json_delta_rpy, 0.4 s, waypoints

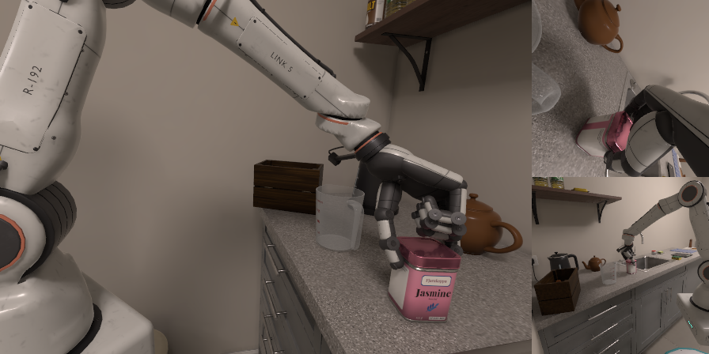R 464 -452 95, -36 -25 -90, 55 -84 1, 43, tips 22 22 176, 22 111 178, 9 61 100, -14 57 89, -30 56 80. Camera -22 -443 310, 82 53 -21, 55 -83 3

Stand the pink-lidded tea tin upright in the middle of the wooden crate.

{"arm": {"position": {"x": 0.1, "y": -0.5, "z": 5.1}, "rotation": {"roll": -0.1, "pitch": -0.1, "yaw": 0.1}, "grip": 0.21, "thumb": {"thumb_x": 1.1, "thumb_y": 22.7, "thumb_z": -2.9}, "index": {"index_x": 2.1, "index_y": -24.9, "index_z": -3.9}, "middle": {"middle_x": 0.0, "middle_y": 0.1, "middle_z": -7.3}, "ring": {"ring_x": 0.1, "ring_y": 1.2, "ring_z": -6.8}, "little": {"little_x": 0.0, "little_y": 1.7, "little_z": -5.4}}}
